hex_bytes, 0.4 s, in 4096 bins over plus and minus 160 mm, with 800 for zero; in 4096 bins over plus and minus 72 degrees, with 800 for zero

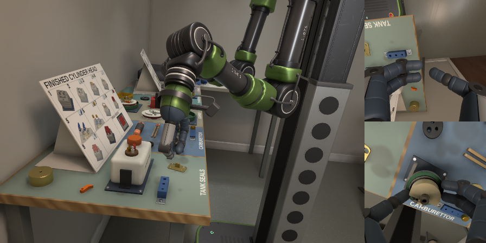R 9 353 887, 0 100 0, -48 0 87, 49, tips 0 -33 131, 12 34 133, -12 33 132. L 0 250 474, 0 100 1, -24 0 -97, 11, tips 0 15 130, 12 -13 130, -12 -13 130. Base. Camera 426, 3 34 94, 100 -9 0

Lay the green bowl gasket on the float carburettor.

7F87F77D38008008009878007D780A800828809800828806800800800800800800EA9800800800800800800800800800800800800
